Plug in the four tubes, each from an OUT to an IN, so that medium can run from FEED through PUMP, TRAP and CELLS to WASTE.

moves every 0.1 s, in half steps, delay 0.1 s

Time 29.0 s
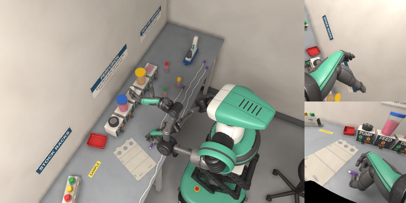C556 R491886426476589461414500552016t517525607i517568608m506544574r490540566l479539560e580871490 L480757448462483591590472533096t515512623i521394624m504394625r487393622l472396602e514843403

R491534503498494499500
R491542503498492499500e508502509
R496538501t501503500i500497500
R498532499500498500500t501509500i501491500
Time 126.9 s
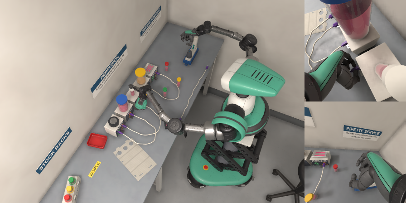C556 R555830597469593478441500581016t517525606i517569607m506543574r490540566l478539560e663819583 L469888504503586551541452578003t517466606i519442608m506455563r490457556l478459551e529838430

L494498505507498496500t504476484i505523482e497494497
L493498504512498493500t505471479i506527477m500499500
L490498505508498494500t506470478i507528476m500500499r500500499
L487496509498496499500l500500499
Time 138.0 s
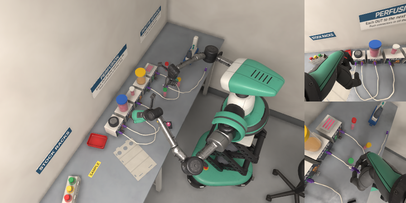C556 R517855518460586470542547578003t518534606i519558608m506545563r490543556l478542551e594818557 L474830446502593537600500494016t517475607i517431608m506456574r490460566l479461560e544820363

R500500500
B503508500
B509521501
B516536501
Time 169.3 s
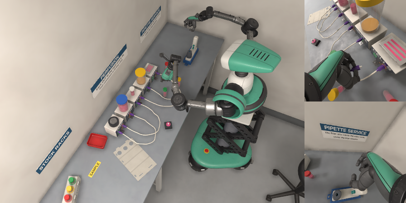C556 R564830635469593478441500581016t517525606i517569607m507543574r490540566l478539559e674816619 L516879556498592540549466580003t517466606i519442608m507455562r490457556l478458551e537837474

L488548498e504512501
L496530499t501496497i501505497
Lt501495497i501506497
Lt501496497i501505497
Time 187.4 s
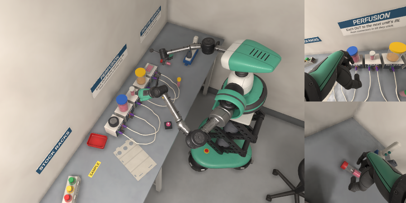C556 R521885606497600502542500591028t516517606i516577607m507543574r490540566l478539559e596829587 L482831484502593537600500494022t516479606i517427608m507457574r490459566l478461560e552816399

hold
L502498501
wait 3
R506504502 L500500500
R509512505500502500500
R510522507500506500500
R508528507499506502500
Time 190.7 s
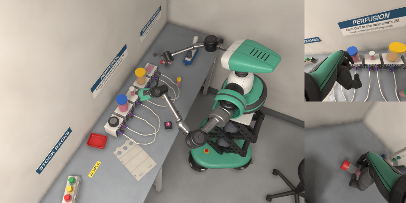C556 R524892607496600501520500598012t517527607i518562608m507545564r490542558l478541552e604831596 L482830484502593537600500494022t516479606i517427608m507457574r490459566l478461560e552817399

R504500495498464499500t499504498i501493497
R504500495500464500500t499502499e529490528
R504498493499462502500t499501499i501494497
R506498493498462501500t499500498
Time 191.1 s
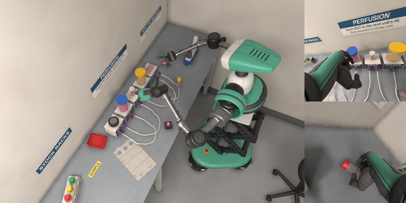C556 R525892606497600500494500600011t517528607i518562608m507545563r490543556l478542551e610830603 L482831484502593537600500494022t516479606i517427608m507457574r490459566l478461560e552817399

R506500495498464499500t499500499i501495498
R506500495500464500500i501495498m500500501r500500501l501500501
R504500495500462500500t500504498i501493497
R506498495500462500500t500506498i501492496r499500500
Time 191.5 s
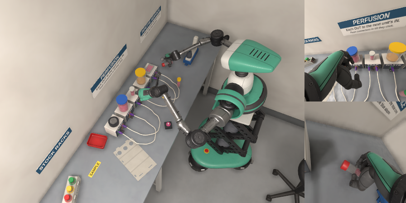C556 R525892605497600499467500594012t517526607i518562608m507545563r490543557l478542551e616829608 L482830484502593537600500494022t516479606i517427608m507457574r490459566l478461560e552817399

R506498495500464500500m500500499r500500499l500500499e528490519
R504498495499464502500t500504498
R504500495498464501500t500502498i502493497
R506500495498462499500t499500498i501494497
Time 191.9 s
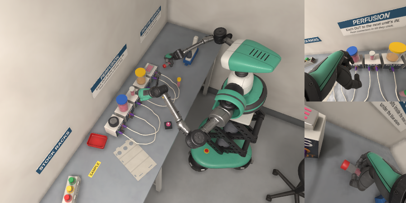C556 R526892604497600498443500582011t517528607i518562608m507545563r490543557l478542551e622828612 L482831484502593537600500494022t516479606i517427608m507457574r490459566l478461560e552817399

R506502495500464500500t499499499i501495498m500500501l500500501
R504510495500472500500i500496498m500500502r500500501
R503518497500480500500t500503498i501494497
R500518500t500506497i501492496
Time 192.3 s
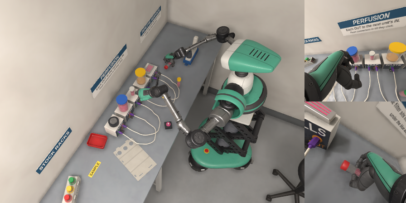C556 R527893603498600497425500566012t517526607i518561608m507544564r490543557l478542551e627828614 L482830484502593537600500494022t516479606i517427608m507457574r490459566l478461560e552817399

R500510500m500500499r500500499
Rt500505498l501500499
R502504501t500503499i501494497l500500499
Rt500500499i501497499m500500501r500500501l500500501
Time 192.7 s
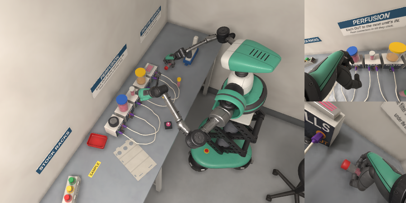C556 R527895603498600497422500562010t517528606i518562608m507544564r490543557l478542552e628829614 L482830484502593537600500494022t516479606i517427608m507457574r490459566l478461560e552817399

R500504500t500499500i500499500r500500501l500500501
Rt500498500i500501500
Rt500497500
Ri500502500
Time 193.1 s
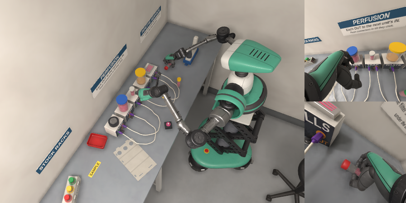C556 R527895603498600497422500562012t517527606i518563608m507544565r490542557l478542552e628829614 L482831484502593537600500494022t516479606i517427608m507457574r490459566l478461560e552817399

Rt499494500i499507500m500500501r500500501l500499501
Rt498491501i498511500m500499505r500500503l501498503
Rt499494500m500499507r500500504l500499502
Rt500498500r500498506l501498503
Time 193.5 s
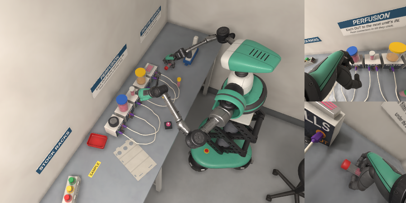C556 R527896603498600497422500563022t516520607i517570608m507544566r490542559l478540553e628829614 L482831484502593537600500494022t516479606i517427608m507457574r490459566l478461560e552817399

Rm499500506r500498504l501498503
R499500498506500495500m499500504r500498503
R497498497512500489500m499501504r500500502e476488491
R496496493520500483500m500501504l500500501
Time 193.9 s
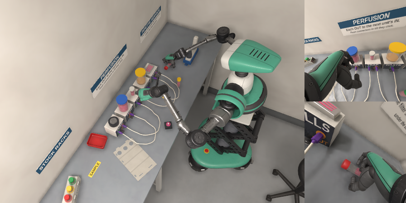C556 R527895603498600498422500563026t516518607i516575608m506543572r490540564l479538557e627829614 L482830484502593537600500494022t516479606i517427608m507457574r490459566l478461560e552817399

R493496489528500477500
R491496489530498476500l500501501
R491496489530500476500
R491496489532500476500m500500499l500501501
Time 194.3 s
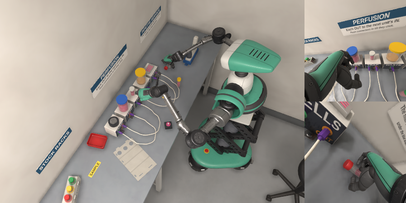C556 R526894601513598516422500562027t516518607i516575608m506544576r490541565l479538558e617826609 L482831484502593537600500494022t516479606i517427608m507457574r490459566l478461560e552817399

R491498489530500476500l500500501
R492502491525500480500m500499498l500500501
R495504494519500487500e467496469
R499502498511500493500
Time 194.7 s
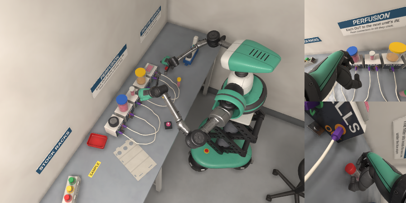C556 R525894600527590533422501563027t516518607i516575608m506544575r490541566l479539559e606826601 L482830484502593537600500494022t516479606i517427608m507457574r490459566l478461560e552817399

hold
hold
hold
hold
hold
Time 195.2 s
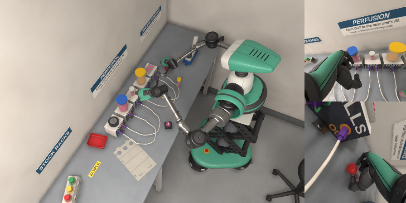C556 R525894600531587539422500563026t516518607i516575608m506543574r490541566l478539559e604825598 L482831484502593537600500494022t516479606i517427608m507457574r490459566l478461560e552817399

hold
R502504499t501506500i501494500
R506506495t501511500i501489500
R508504494t500507500i500499500
R508502494t500502499i500499499m500500499r500500499l500500499
R507502496t500503498i501498498m500500497r500500497l501500497
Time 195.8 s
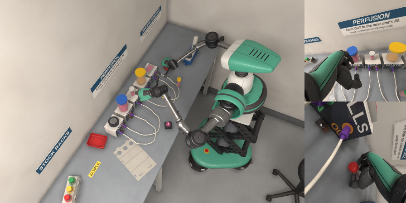C556 R526895599531587539422500563016t517525607i517568608m506543574r490541566l478539559e604826599 L482831484502593537600500494022t516479606i517427608m507457574r490459566l478461560e552817399

R506502495t500504497i501494497m500500497
Rt500504498i501495498m500500497r500500497l501501497
Rt501506499i501494499m500500497r500500497l501501497
Rt500503500i500497501m500500497
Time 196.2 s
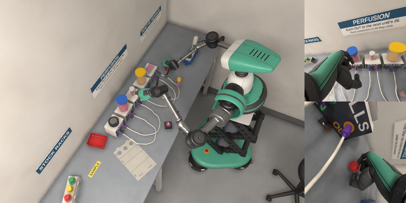C556 R527895598531587539422500563012t517528605i518565605m506543570r490541563l479539556e605826599 L482831484502593537600500494022t516479606i517427608m507457574r490459566l478461560e552817399

Ri500498501m500500497r500500497l500500498
Rt500501500i500499500m500500497l500500498
Rt501503500i501497500r499501498l500501499
Rm500501498l500501499
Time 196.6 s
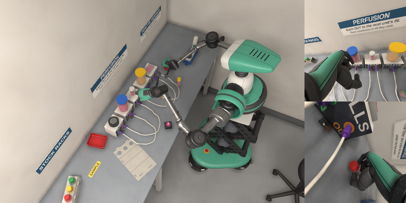C556 R527895598531587539422500563010t517529606i518565607m506544566r491541559l479540553e605826599 L482830484502593537600500494022t516479606i517427608m507457574r490459566l478461560e552817399

Rm500501499
R502500501
R502492501
R502482501
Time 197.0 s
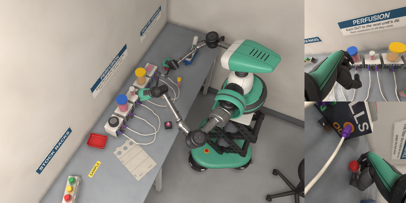C556 R527895598531587539422500563011t517529606i518565608m506544565r490541558l479541552e605826599 L482831484502593537600500494022t516479606i517427608m507457574r490459566l478461560e552817399

R500462500494500505500i500496498r500501500
R500444500486500511500
R500436500480500519500
R501442498474502524500e545476537
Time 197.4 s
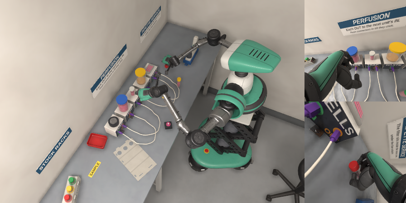C556 R527886598527590533422500563011t518529606i518565607m506544565r490542558l479541552e608823602 L482831484502593537600500494022t516479606i517427608m507457574r490459566l478461560e552817399

R498454493469502526500
R495460488469502526500
R496472480470502524500t500503499
R492476477470502524500
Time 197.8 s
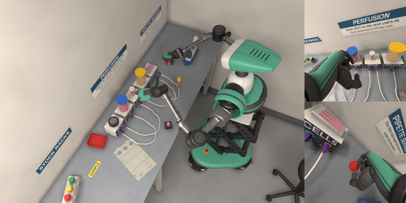C556 R526877595509599513423499564011t518529606i518564607m506544565r490542558l479541552e617820609 L482831484502593537600500494022t516479606i517427608m507457574r490459566l478461560e552816399

R492482472469500526500
R492484472469500526500
R492486470469502526500m500500501e531510516
R491488468469502526500e528510512
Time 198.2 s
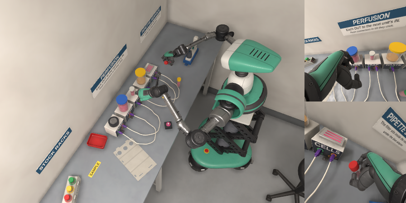C556 R523874589491599492423499564011t518529606i518564607m506544565r490542558l479541552e624823613 L482831484502593537600500494022t516479606i517427608m507457574r490459566l478461560e552816399

R490490466469502526500
R488490465469502526500
R488492465469502526500
R488494463469500526500
